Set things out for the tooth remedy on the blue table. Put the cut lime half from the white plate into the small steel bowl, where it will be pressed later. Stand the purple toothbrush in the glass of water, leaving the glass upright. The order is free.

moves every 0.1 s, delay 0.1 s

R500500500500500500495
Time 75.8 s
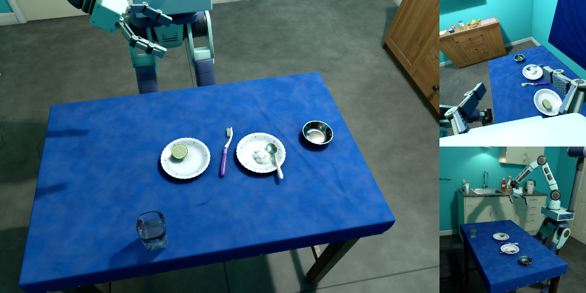C554 R468630432586550495500490400138e432533492

R500505497501504501500
R501512493502510501486
R502523486504517502500
R503534479505524503485
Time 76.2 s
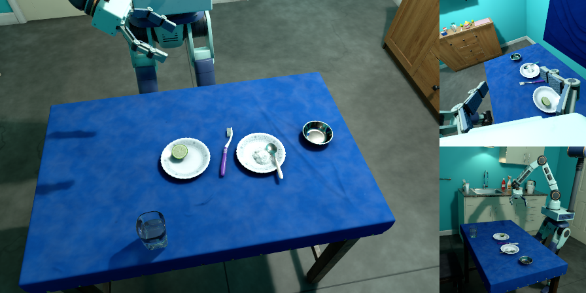C554 R468634430585551487490492401124e432533492

R503540475506528504500
R502541475507530505484
R502540476507530505500
R501538478507530505485
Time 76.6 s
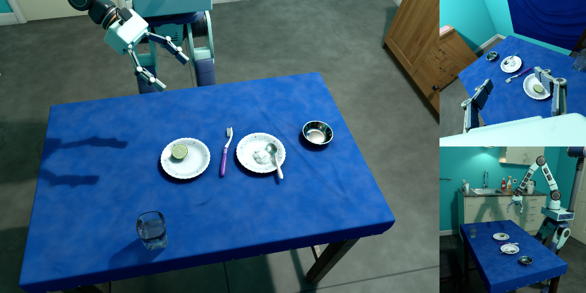C554 R469651419571558460450500413103e433534489

R501536479507531505500
R501533482507530505500
R501533482507529505489e539508481
R501535481507529505500e554513476
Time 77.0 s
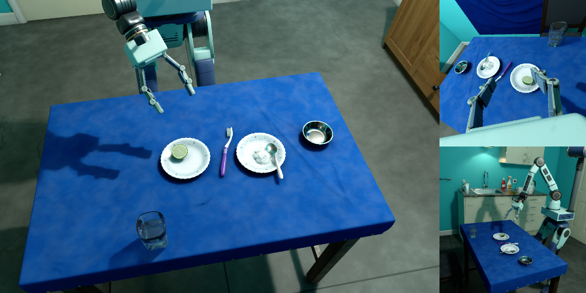C554 R470669409541568439414505449087e443538480

R501532481505525505487
R500524486504518504500
R499519491503514503500e536512490
R500517492502512503500e553515495
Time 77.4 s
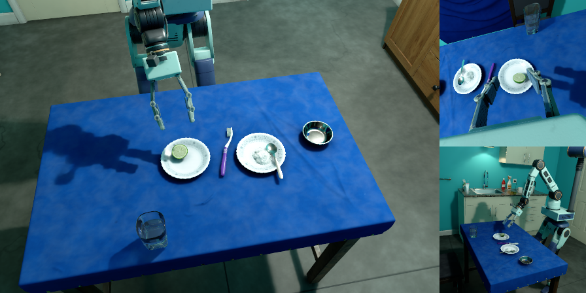C554 R470679403520574435403504474074e456543473

R501517492502512503500e567519500
R501518489502513502500e575527504
R500523487503514503500e578537506
R501522488502512503500e562536506
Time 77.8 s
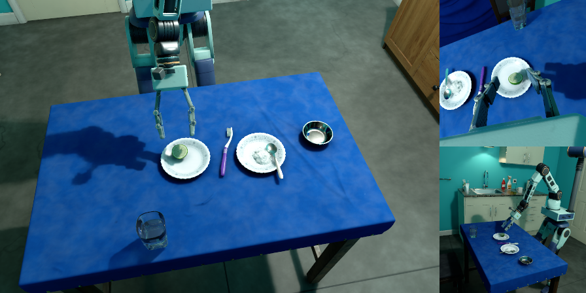C554 R470688400506577437400502493074e482552472

R501515491501509502500e540526506
R500508495500505501500e521516504
hold
R500501500
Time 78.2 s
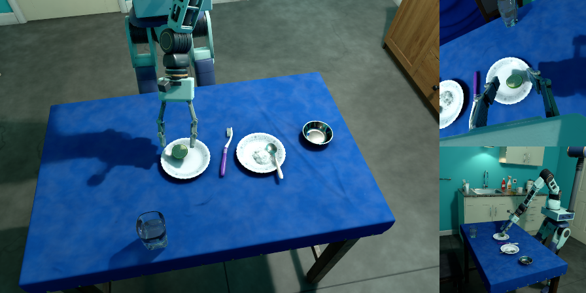C554 R470694396498578438400500504074e500563473

hold
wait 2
R500501500
R500503499e505505500
R500505498e507509499
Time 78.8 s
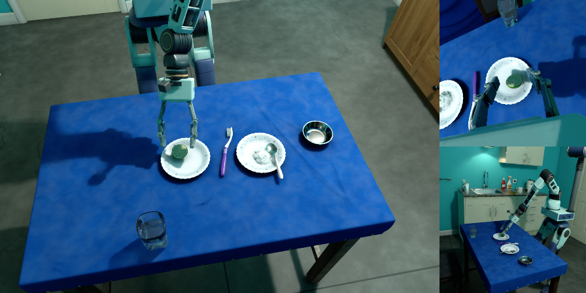C554 R470695396498578438400500504074e502565473

R501505498e508508500
R500505498500501500500e507508500
R500505499e507508500
R500505500e508509501
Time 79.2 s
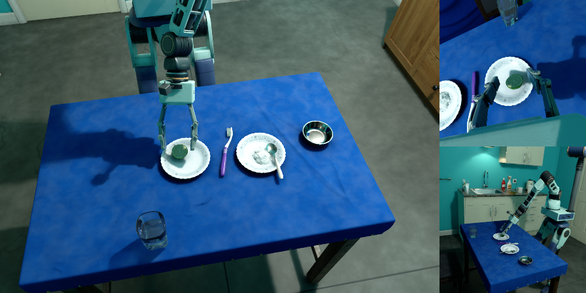C554 R470697395497578438400500504074e505568473

R500505499e508509501
R500505499e506509500
R500505499e507509501
R500505500e507509501
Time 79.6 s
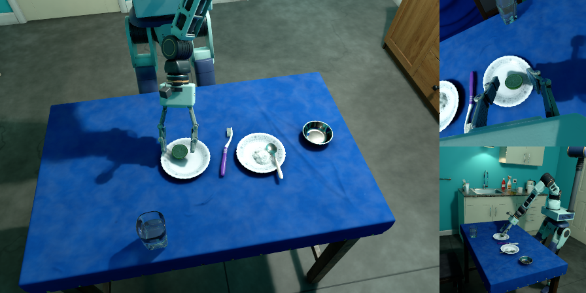C554 R470699395497578438400500504074e507571473

R500505500e508510501
R500505500e507510501
R500505500e507509502
Re506507502
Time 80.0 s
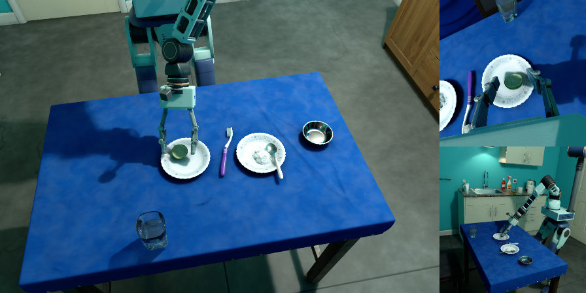C554 R471701395497578438400500504074e510575474

R500501500
hold
hold
R500500500500500500470
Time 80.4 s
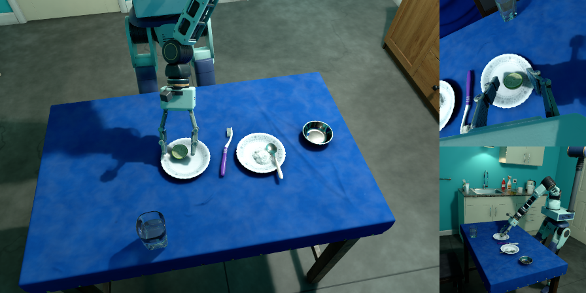C554 R470702395497578438400500504074e512577474

hold
hold
hold
hold
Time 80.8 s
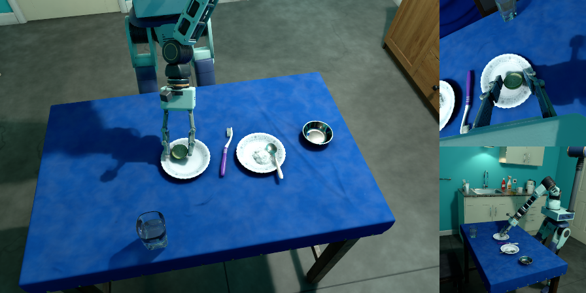C554 R470702395497578438400500504050e512577474

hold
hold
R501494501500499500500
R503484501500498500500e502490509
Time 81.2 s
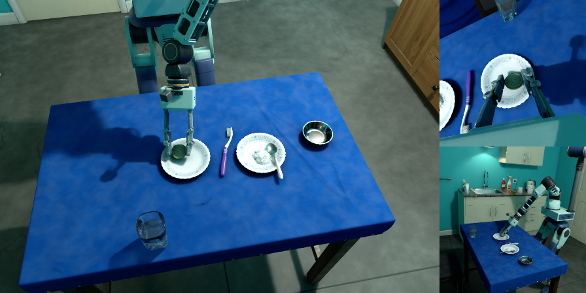C554 R470702395497578438400500504046e512577474

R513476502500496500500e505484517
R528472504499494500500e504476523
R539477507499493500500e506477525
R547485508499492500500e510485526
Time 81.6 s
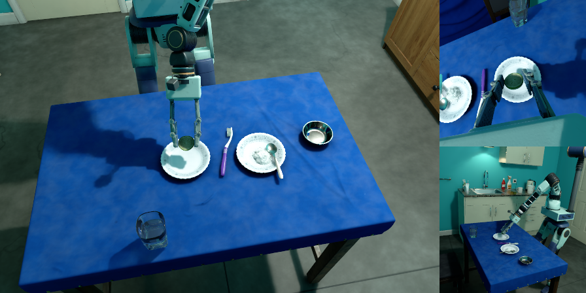C554 R479691397502578437400500497048e513570481

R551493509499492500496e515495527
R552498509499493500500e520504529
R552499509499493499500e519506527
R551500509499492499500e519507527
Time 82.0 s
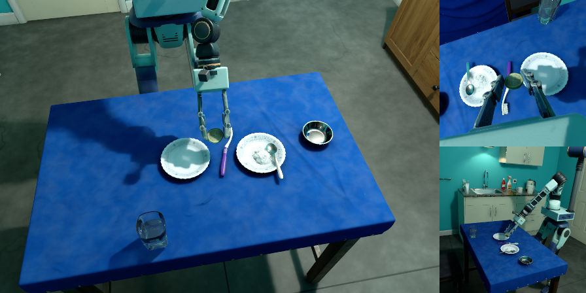C554 R501688401509577437401500486048e519567493

R551500509499491499500e517508525
R551500509499492500500e512505522
R551500509500492500500e508503518
R552500510500492499500e506502515
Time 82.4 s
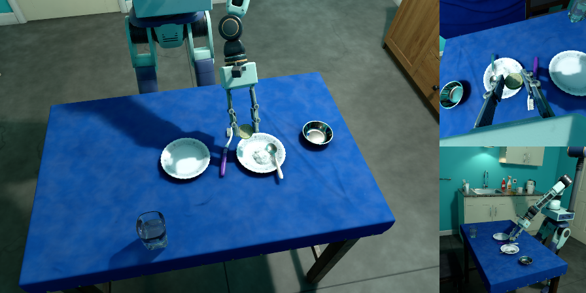C554 R527688405518576438404500472045e527570506

R550500510499492499500e505502512
R551500509499492500500e508506514
R551501509499492500500e509509514
R551501509499493499500e506507510
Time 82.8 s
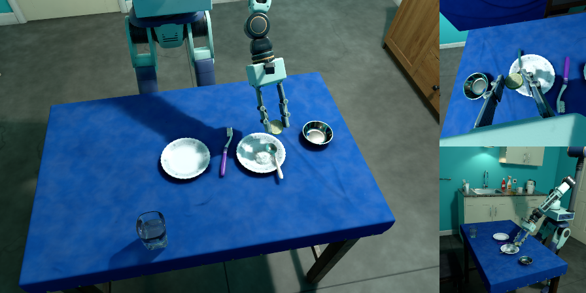C554 R550689409526576440408500461045e530572511

R550502510499494499500e504506505
R551504510499493499500e503506502
R544506508500493500500e504509499
R536508506500493500500e504510498
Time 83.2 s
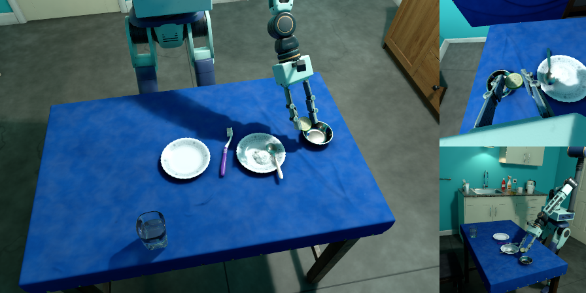C554 R569690413531575441412500453045e531574513

R526508505499494499500
R515508503
R508506502500498499500
hold
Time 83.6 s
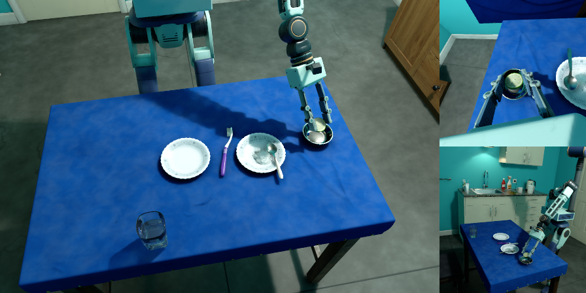C554 R579693414535574443415500448045e533579512

hold
hold
hold
R501506500500500501500
R501511501
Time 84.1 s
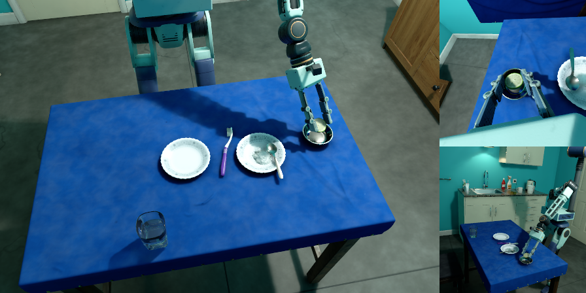C554 R579694414536574443415500447045e534580512

R501512501
R500510500500501500500
R500509500
R500509500
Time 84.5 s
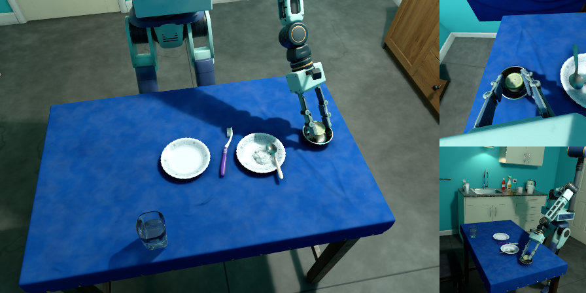C554 R579699414534575443415499448045e536584512

R501508500
R500506500500500500508
R499504500
hold
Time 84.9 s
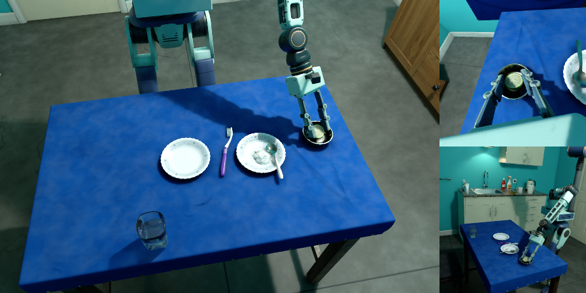C554 R579702414534575443415500448046e536587513

hold
hold
hold
hold
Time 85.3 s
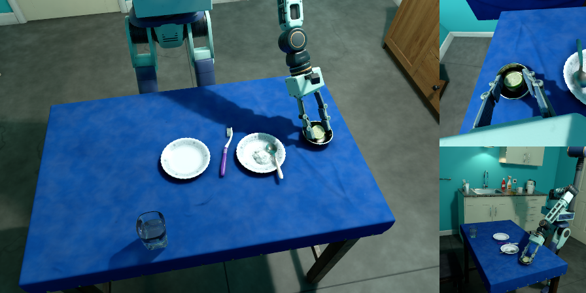C554 R579702414534575443415500448053e536587513

R499489499500501500500
R495478499500503500497
R484472497501508500497
R471472495501512500495
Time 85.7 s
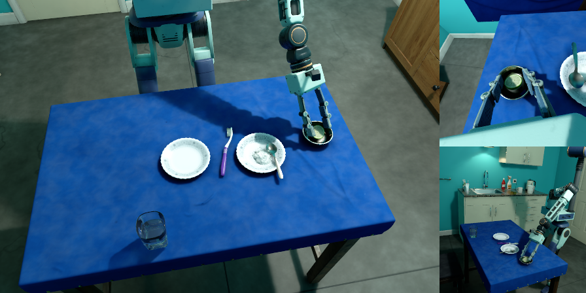C554 R577696414532575442413500451051e534579513

R459481493501514500500
R452492492501515500497
R448499490501516501500e501499506
R446501490501517501500e501501503
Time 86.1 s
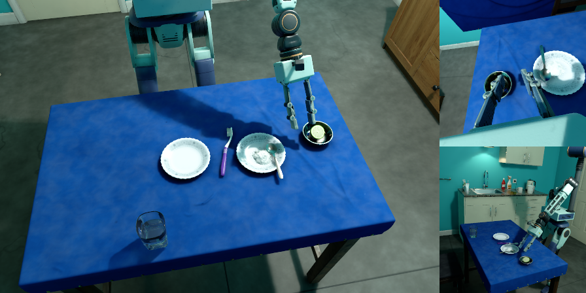C554 R562689412522576438405501468045e531573514

R447502491500517501500e500501498
R446503491500516500494e499501494
R447503491501515500500e497499490
R448504491501515501497
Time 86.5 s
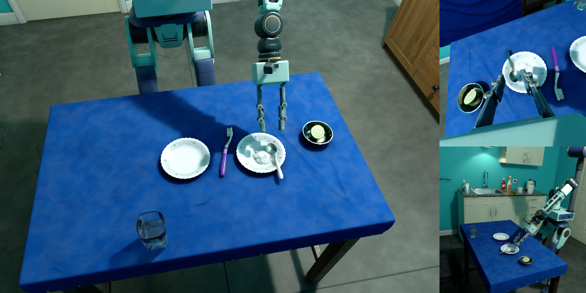C554 R538690408506576436400501492040e532574514

R450507491501515501500
R453511493501514500500
R462515494501512500500
R472517495500510501500
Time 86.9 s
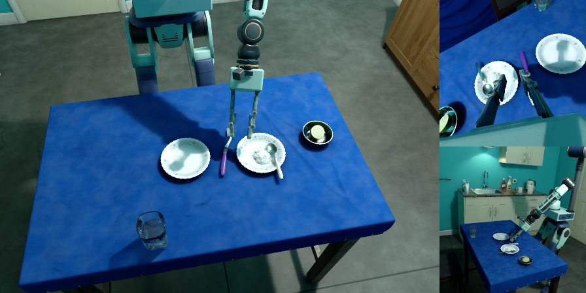C554 R513694404490578438401501517037e530576505

R483516497500507501500
R491512499500504500500
R496506500
hold
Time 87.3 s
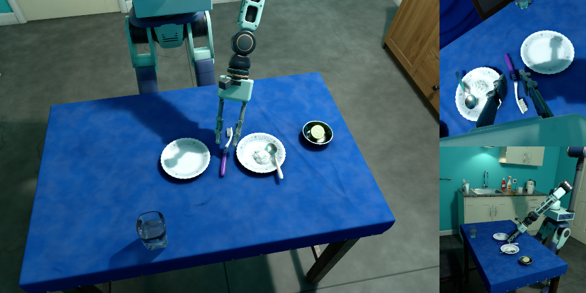C554 R507701403484578439403500526037e531581503

hold
hold
hold
R500501500
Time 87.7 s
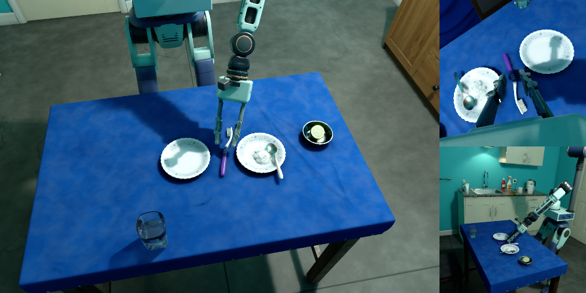C554 R507700403484578439403500526037e531581503

R500503499
R501505499
R501505500501499500500
R500505500
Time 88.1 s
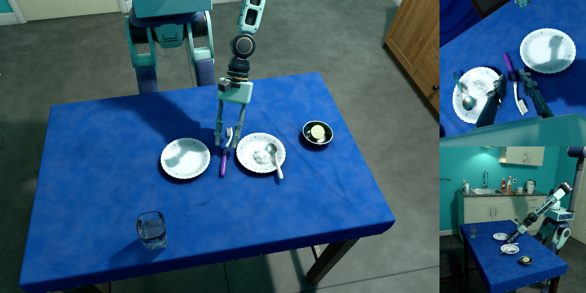C554 R507702403484578439403500525037e532582502

R499505499
R500505500
R501504500
R501504500
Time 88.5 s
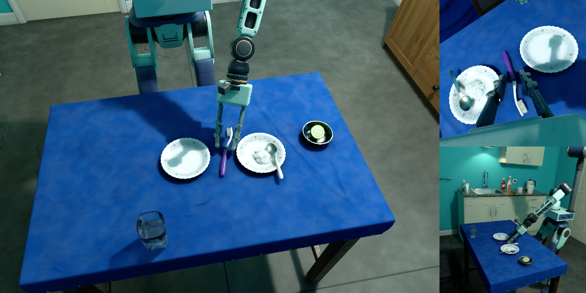C554 R507704402484578440403500525037e532584502

R500505500
R500505500e505510505
R500505500e505510505
R500504500e503506503
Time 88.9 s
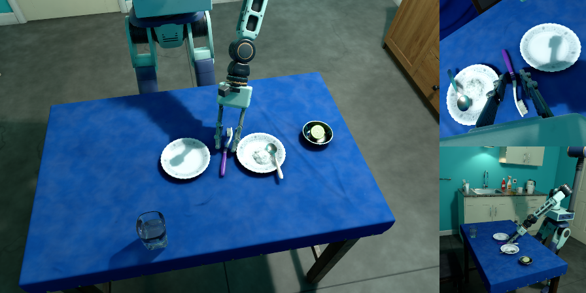C554 R507706402484578440403500525037e534588503

Re501502501
hold
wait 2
R500500500500500500463
hold
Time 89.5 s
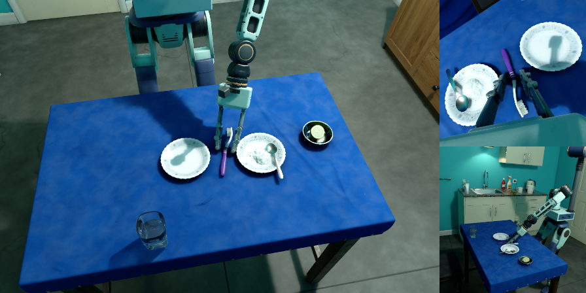C554 R507707402485578440403500525037e534588503

hold
hold
hold
hold
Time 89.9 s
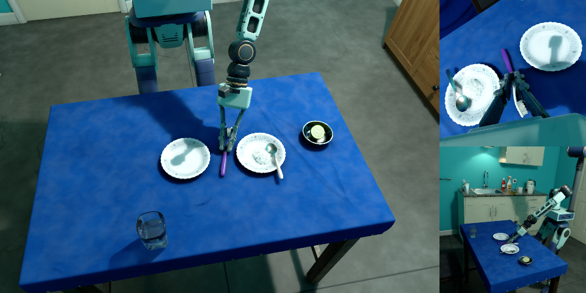C554 R507707402484578440403500525011e534588503

hold
hold
R499494500500502499500
R499485498500505496500
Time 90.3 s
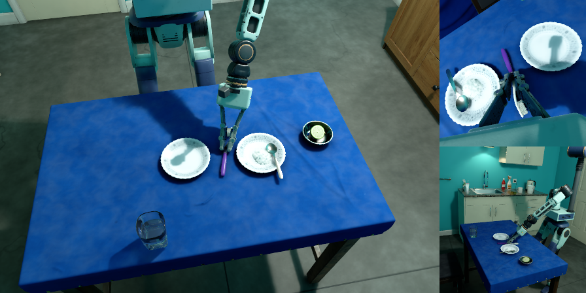C554 R507707402484578440403500525010e534588503

R497477495501511492500
R493472490501517487500
R490470484501521484500
R488471481502524482500
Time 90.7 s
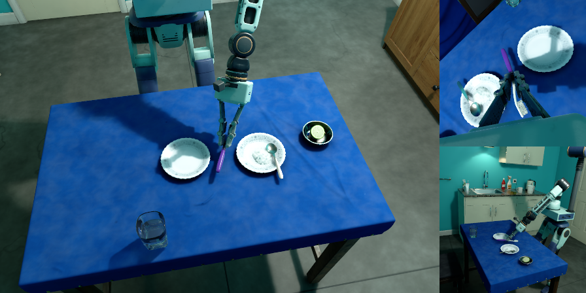C554 R505698400484580442409511540010e526574496

R487472477502524481500
R484470472502524481500
R483469469502524481500e432473465
R482471468501524481500e434481470
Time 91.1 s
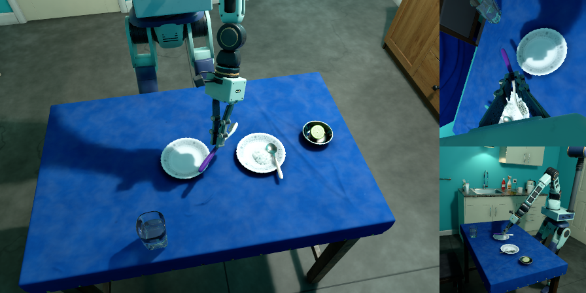C554 R499685390487585449435532569010e501557480

R481473468501524481500e437488474
R483477470501523481500e443495478
R483478469501525481500e446501480
R483480469501525481500e449506483
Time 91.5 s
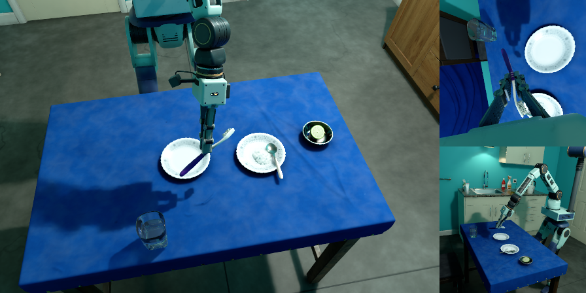C554 R492672376494589454475543587010e474551469

R483483470501524481500e456509485
R483484470501524481500e461511487
R484486471501524481500e468512488
R484487471501524482500e471514489
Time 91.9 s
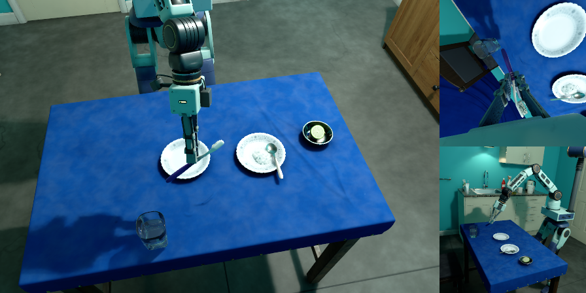C554 R483663361504590456528541587010e451556461

R483489470501524482500
R482491468501523482500e478519489
R481491465500523483500e479523487
R479491461500523483500e480530485
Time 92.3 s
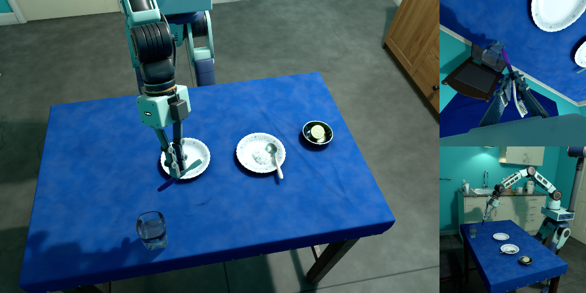C554 R475658347513588455566526570010e441565456

R479492461500523483500e484533485
R480495464500523482500
R484498472500521484500
R490500480500518487500e495518493
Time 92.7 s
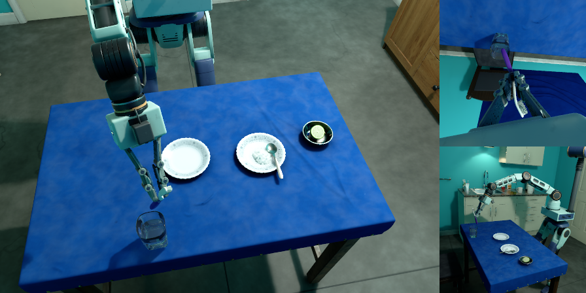C554 R466655333519585451589506546010e436576451

R493502486500514491500e497513495
R494504491500509494500e502507497
R497503494500504497500
R500500497499501499500
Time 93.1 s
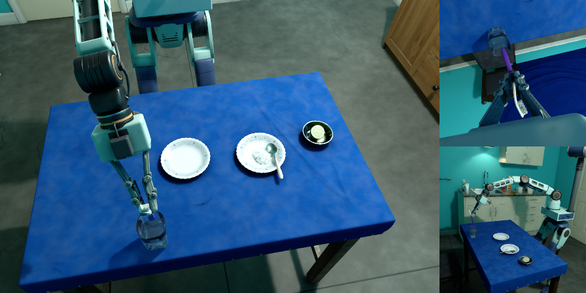C554 R462656326522582447596491525010e436583448

R501500500
R500500501500500500500
hold
hold
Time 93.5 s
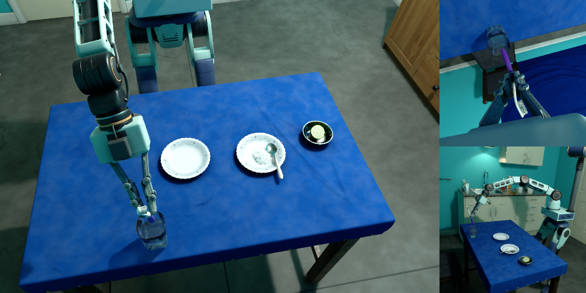C554 R462656326522582447596491525010e435583448

hold
R498510501
R495522502500501499500
R494531503
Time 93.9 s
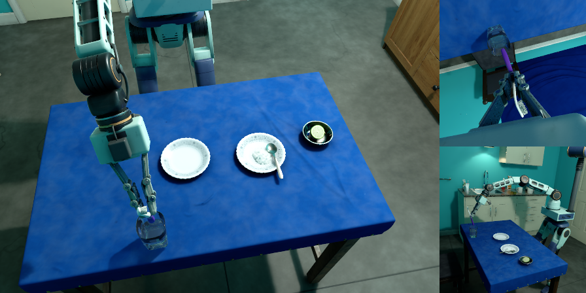C554 R462657326522582447596491525010e435584448

R495532504
R497533504
R499534504
R499528503
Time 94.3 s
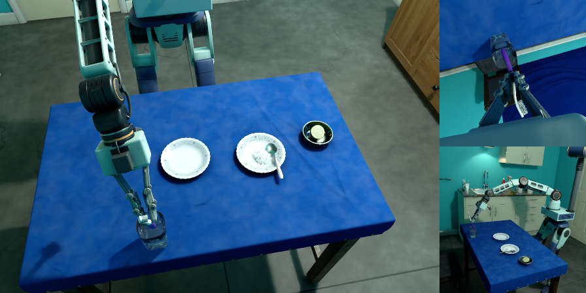C554 R460671327522582447596490524010e432588447

R499519502
R499514502501500500500
R500511501
R500505500
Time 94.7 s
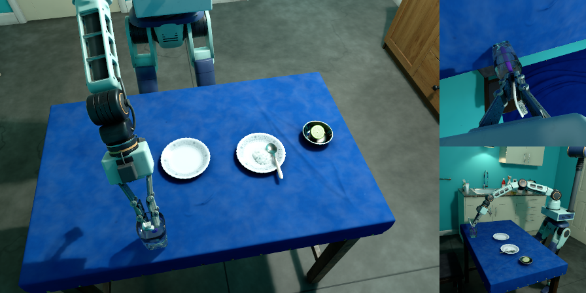C554 R459681328522582447597490524010e432593446

R500504501
hold
hold
R500501500500500500500
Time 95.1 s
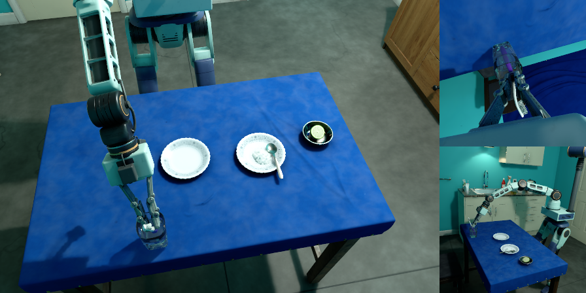C554 R459682328522582447597490524010e432594446

hold
hold
hold
R500500500
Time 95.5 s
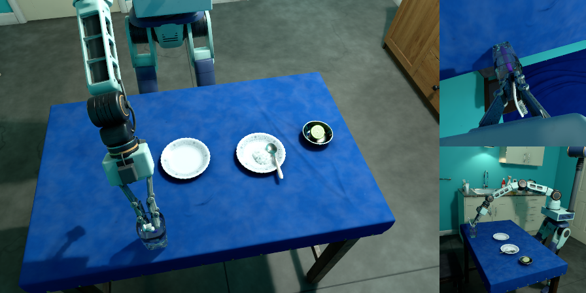C554 R459682328522582447597490524010e432594446

hold
hold
hold
R500500500500500500512
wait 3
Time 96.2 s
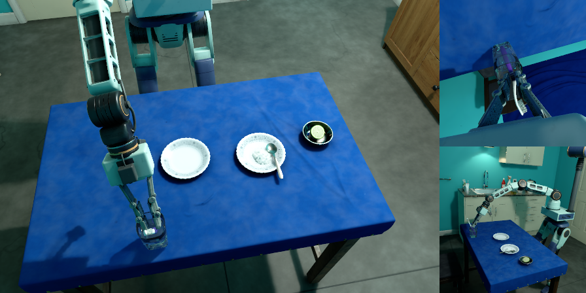C554 R459682328522582447597489524022e432593446

R500498501
R498493506
R495486512501500500515
R491474518
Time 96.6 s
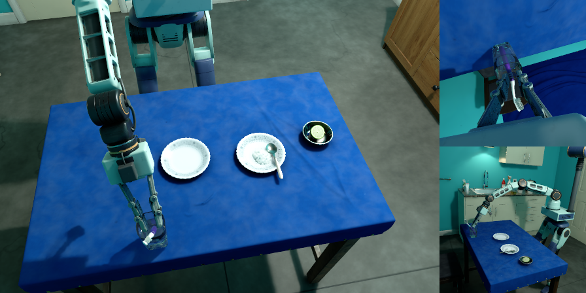C554 R459680330522582447597490524022e430588448

R490466522500500500538
R490462524
R490464523500500500534
R491469519
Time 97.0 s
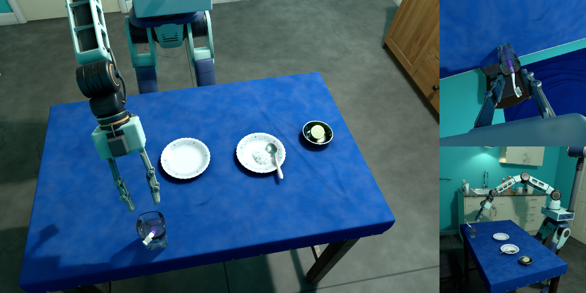C554 R455665340522582446597490524062e424570457

R493476515501500500511
R496484510
R498490506
R499495503
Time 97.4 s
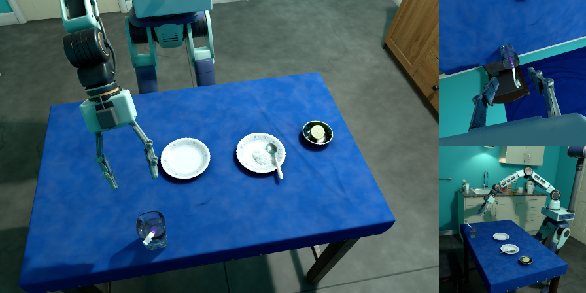C554 R452656346521582447597490523080e423564461

hold
hold
hold
hold
